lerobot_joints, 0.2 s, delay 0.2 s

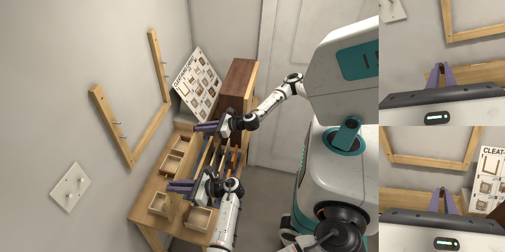R joints 59 56 -81 122 -4 -62 88, 593 -204 207, 94 7 -35, 6 -100 -4, 15. L joints 64 37 -88 122 -5 -90 88, 573 136 218, 94 9 -34, 7 -100 -4, 15. Torso joints 392. Base. Camera 224 528 1040, 35 -62 -70, -91 -40 -11
{"right_j1.pos": 58.8, "right_j2.pos": 55.8, "right_j3.pos": -81.5, "right_j4.pos": 122.1, "right_j5.pos": -3.9, "right_j6.pos": -61.8, "right_j7.pos": 87.6, "right_grip.pos": 12, "left_j1.pos": 63.9, "left_j2.pos": 36.8, "left_j3.pos": -87.6, "left_j4.pos": 121.7, "left_j5.pos": -4.9, "left_j6.pos": -89.6, "left_j7.pos": 87.5, "left_grip.pos": 12, "t1.pos": 392.1, "forward.pos": 0.0, "left.pos": 0.0, "turn_left.pos": 0.0}

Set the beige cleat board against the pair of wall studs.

{"right_j1.pos": 63.9, "right_j2.pos": 55.8, "right_j3.pos": -80.1, "right_j4.pos": 125.0, "right_j5.pos": 2.6, "right_j6.pos": -65.7, "right_j7.pos": 82.3, "right_grip.pos": 0, "left_j1.pos": 66.6, "left_j2.pos": 38.5, "left_j3.pos": -84.9, "left_j4.pos": 124.7, "left_j5.pos": -0.5, "left_j6.pos": -90.5, "left_j7.pos": 85.3, "left_grip.pos": 0, "t1.pos": 392.0, "forward.pos": 0.0, "left.pos": 0.0, "turn_left.pos": 0.0}
